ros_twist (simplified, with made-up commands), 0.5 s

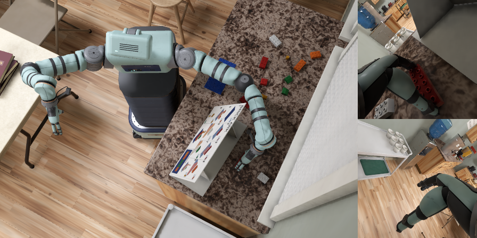R 477 -313 292, 0 0 -100, 100 0 0, 81, tips 13 -10 103, 18 89 104, 3 90 105. L 582 499 25, -7 -10 -99, -81 58 0, 81, tips 13 15 101, 18 -90 104, 3 -89 105. Base. Camera 1002 282 1870, -32 -5 -95, -1 100 -5

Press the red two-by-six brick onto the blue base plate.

right_twist: {linear: {x: -0.001, y: 0.000, z: 0.000}, angular: {x: 0.00, y: 0.00, z: 0.00}}
right_gripper: {position: 0.081}
right_thumb: {thumb_x: 0.000, thumb_y: 0.000, thumb_z: 0.000}
right_index: {index_x: 0.000, index_y: 0.000, index_z: 0.000}
right_middle: {middle_x: 0.000, middle_y: 0.000, middle_z: 0.000}
left_twist: {linear: {x: -0.054, y: 0.026, z: 0.082}, angular: {x: 0.00, y: 0.00, z: 0.00}}
left_gripper: {position: 0.077}
left_thumb: {thumb_x: 0.000, thumb_y: 0.000, thumb_z: 0.000}
left_index: {index_x: 0.000, index_y: 0.000, index_z: 0.000}
left_middle: {middle_x: 0.000, middle_y: 0.000, middle_z: 0.000}
cmd_vel: {linear: {x: 0.000, y: 0.000}, angular: {z: 0.000}}
